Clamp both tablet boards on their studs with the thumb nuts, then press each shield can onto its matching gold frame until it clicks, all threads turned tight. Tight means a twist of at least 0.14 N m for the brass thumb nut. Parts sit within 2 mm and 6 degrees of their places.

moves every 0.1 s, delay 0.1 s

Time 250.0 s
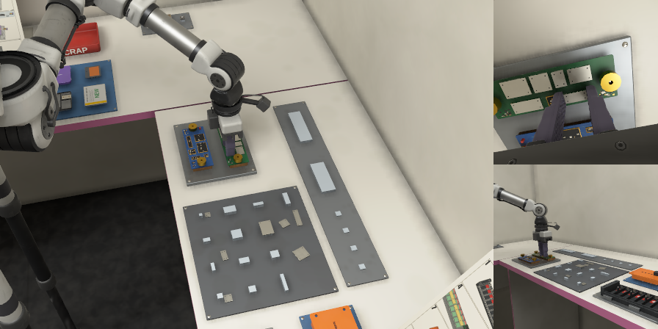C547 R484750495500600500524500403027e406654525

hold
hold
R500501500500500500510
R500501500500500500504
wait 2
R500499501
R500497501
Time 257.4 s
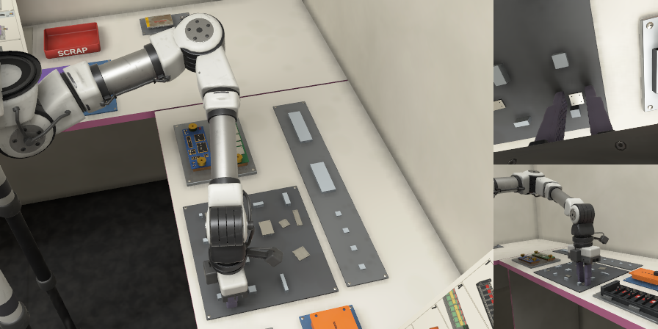C547 R486755395500600500523500403016e472661478

hold
hold
R500498500
R500493500
R500484505500502500500
R500473512500505500500
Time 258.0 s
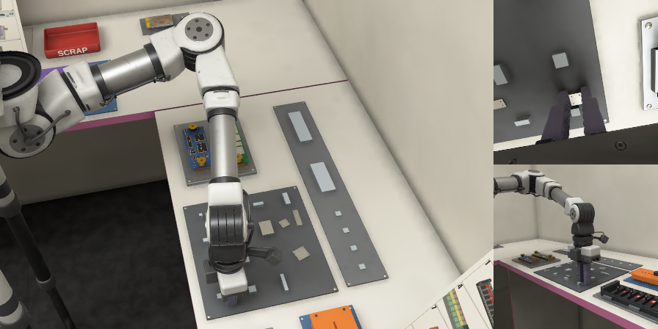C547 R486753395500600500523500403015e472659479

R499473526500511500500
R498485542500518501500
R497496553500523501500
R497500557500524500500
R498500557500524500500
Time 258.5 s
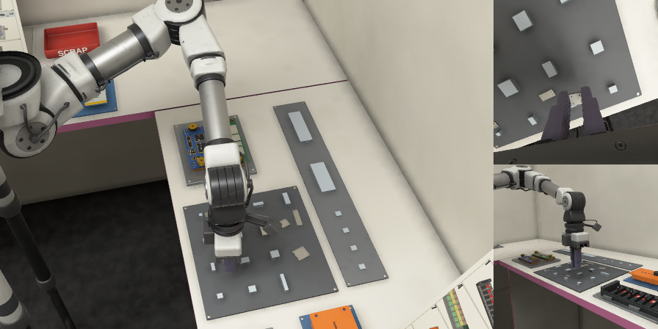C547 R486744411500600500499500400015e461654493

R498500557500524500500
R497500557500524500500
R497500558500524500500
R498500557500524500500
R498500557501524500500
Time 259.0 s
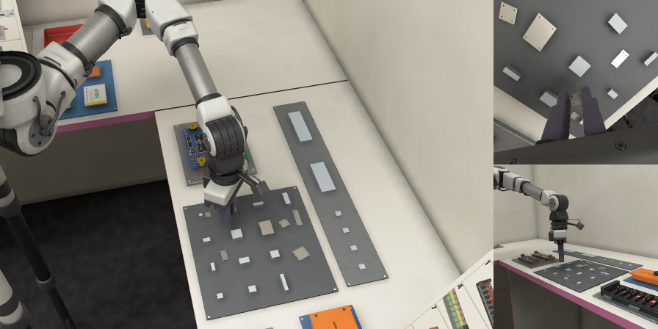C547 R484744444500600499453500412015e434652515

R498500557501525500500
R498500557500525500500
R497500557500524500500
R497500557500524500500
R498500557501525500500
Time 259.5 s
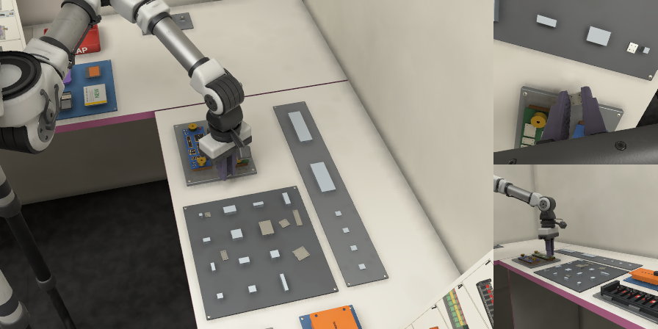C547 R483744474500600499420500440015e412652524

R498501557501525500500
R498503551500522500500
R498507541500518500500
R499510527501512500500
R500511513
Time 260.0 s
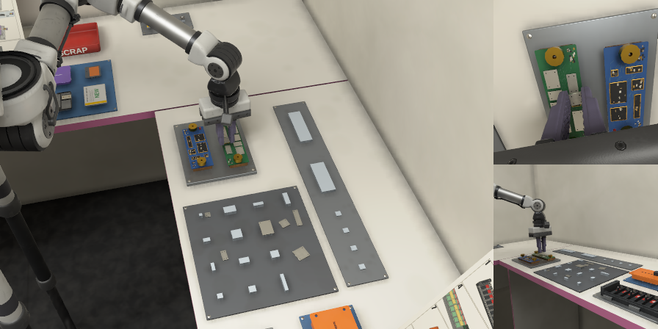C547 R482746500500600500403500474015e401656526

R500509503
R500504499500500500500
R500501499
hold
hold
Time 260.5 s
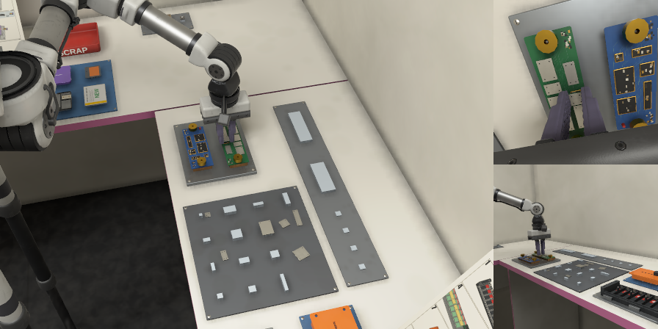C547 R482749501500600500403500476015e401657527

R500501500
R500503499
R500503499
R500503500
hold
R500501500
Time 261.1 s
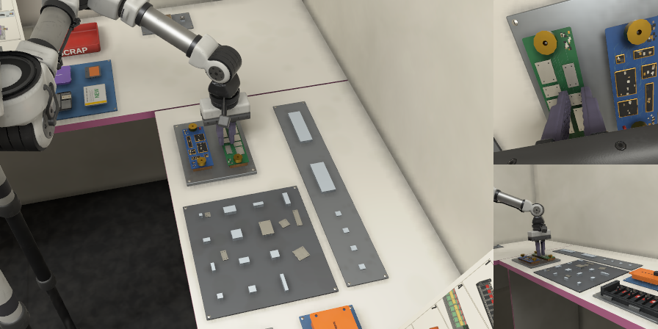C547 R482750501500600500403500476015e401657527

hold
hold
R500501500500500500510
R500501500500500500504
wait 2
R501500500
R500497500
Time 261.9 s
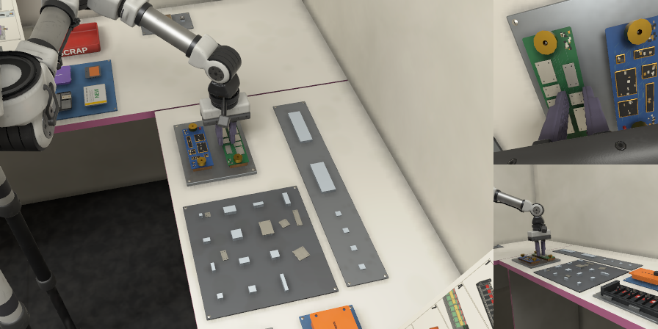C547 R482750501500600500403500476019e401657527

R500496501
R499497503
R499499503
hold
hold
